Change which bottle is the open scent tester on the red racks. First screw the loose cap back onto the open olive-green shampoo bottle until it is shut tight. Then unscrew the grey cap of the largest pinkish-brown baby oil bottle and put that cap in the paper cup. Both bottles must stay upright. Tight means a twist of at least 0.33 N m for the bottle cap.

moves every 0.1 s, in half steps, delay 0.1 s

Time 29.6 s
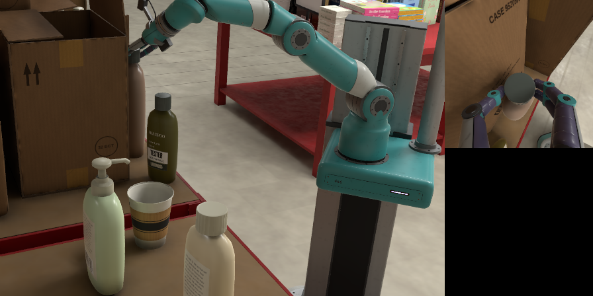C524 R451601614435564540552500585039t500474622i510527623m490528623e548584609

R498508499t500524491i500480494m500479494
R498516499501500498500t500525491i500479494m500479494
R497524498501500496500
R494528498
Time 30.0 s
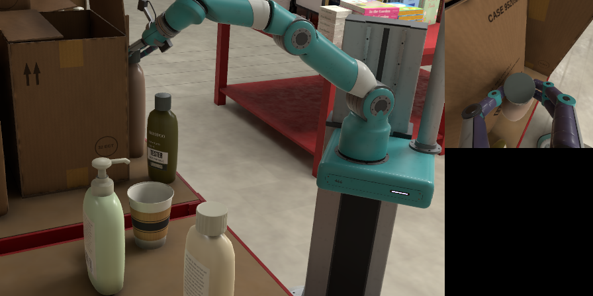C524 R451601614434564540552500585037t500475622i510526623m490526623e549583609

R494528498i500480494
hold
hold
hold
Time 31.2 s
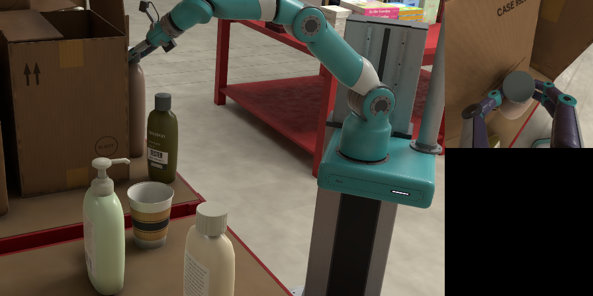C524 R451602614428564527535500594036t500474622i510525622m490524621e554576613

R493532500499470494500
R493530500498476496500
R493530500
R493530500499494494500
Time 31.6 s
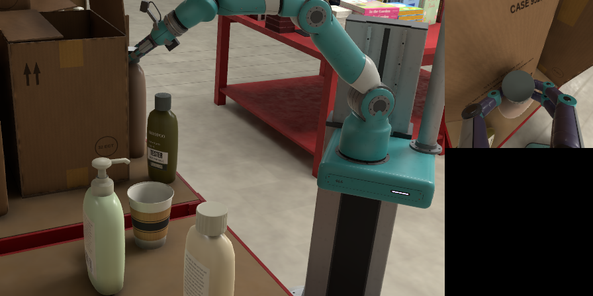C524 R452602614424564514518500598036t500474622i510525621m490523621e558572618

hold
hold
R494520498499498497500
R497508498498498499500
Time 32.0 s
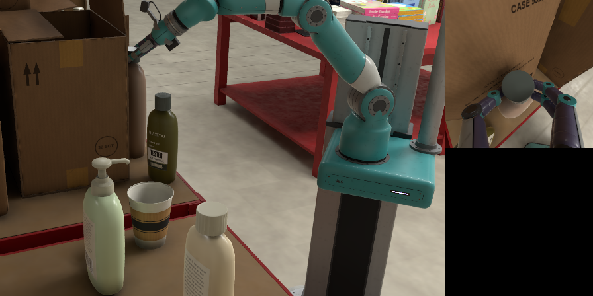C524 R452602614425564514517500598036t500474622i510525621m490523621e558571618

R498500499
R498494499
R498490499
R497488498
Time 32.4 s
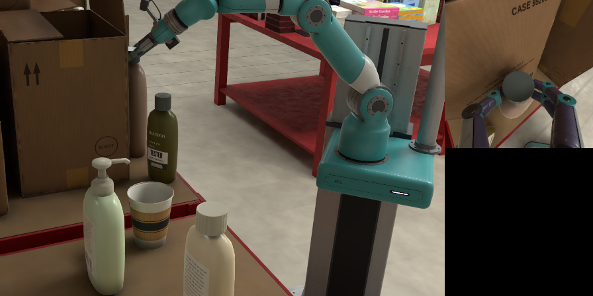C524 R451602614425565513517500599036t500474622i510525622m490524622e559571618

R495488497
R493488493
R488492490
R484494487
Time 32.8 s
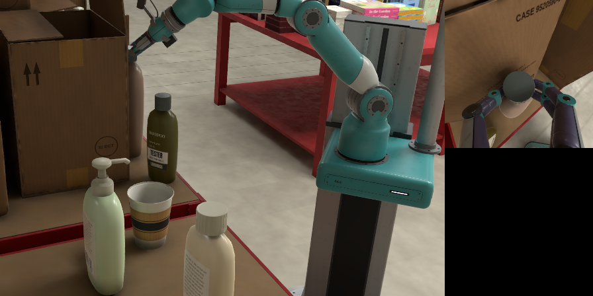C524 R450601613425565513517500599036t500474622i510525623m490524622e557573618

R483496486
R487496487
R491498492
R496500495
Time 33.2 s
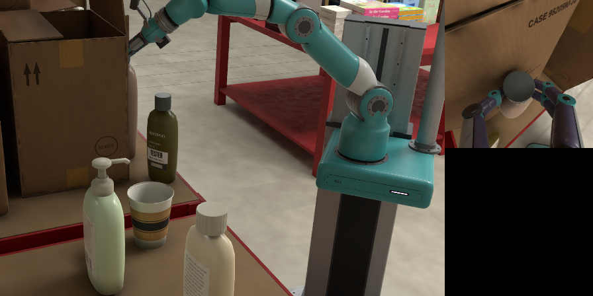C524 R446601610425565513517500599036t500474622i510525623m490524622e552577616

R499504497
R501506498
R501510498
R498514499
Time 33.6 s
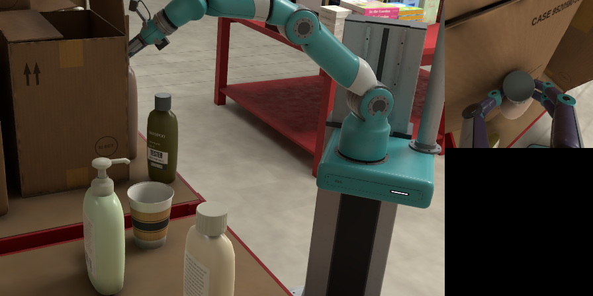C524 R446602610425565513516500599036t500474622i510525623m490524622e551578616

R497514501
R496514502
R494514501
hold
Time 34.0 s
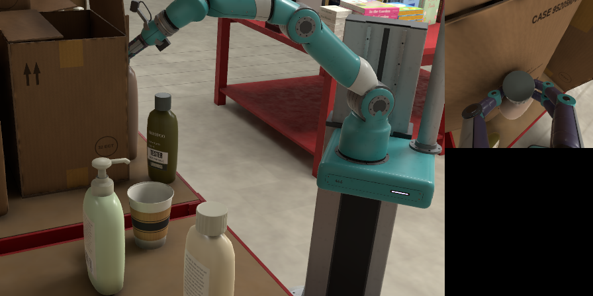C524 R446602609424564513516500599036t500474622i510525623m490524622e552578616

hold
R494520501499500497500
R493524500499498497500
R493524503499494497500
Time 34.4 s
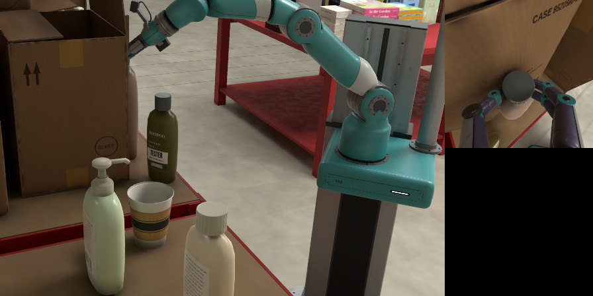C524 R446602609424564513516500599036t500474622i510525622m490524622e552578616

R492524504498490496500
R492524504498482496500
R491524503498476496500
R491524503499474497500
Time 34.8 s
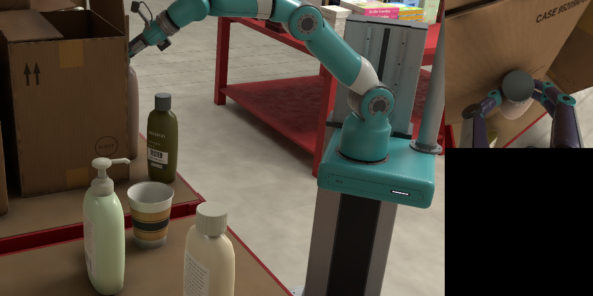C524 R446602610423564505507500600036t500474622i510525622m490523622e553576617

R492524502501474496500
R490522501499472494500
R488522500498472496500
R489524498498476496500
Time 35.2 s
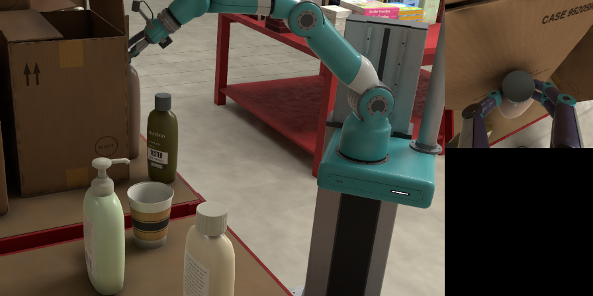C524 R446602611424564492489500599036t500474622i510525622m490523621e554575621

R491524496499482497500
R490524493499488497500
hold
hold
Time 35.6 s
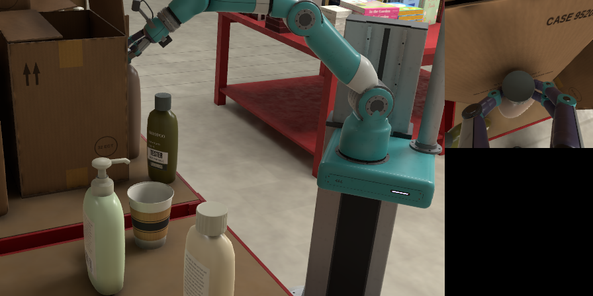C524 R446602611425564485480499598036t500474622i510525622m490524621e554575623

R490524493498490496500
R490526493498484496500
R489526495499480494500
R489526495499476494500
